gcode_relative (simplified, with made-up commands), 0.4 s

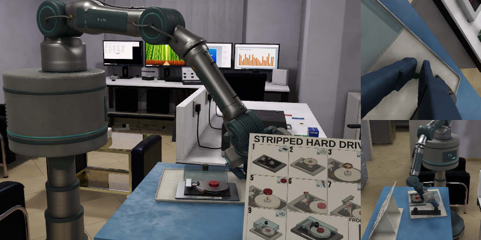R 559 -373 23, 34 57 -75, 93 -8 37, 9. Base. Camera -5 -1391 450, 31 92 -22, 95 -32 1

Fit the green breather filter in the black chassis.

G91 G1 X-23.5 Y12.9 Z39.0 A0.1 B0.1 C7.7 S6.6
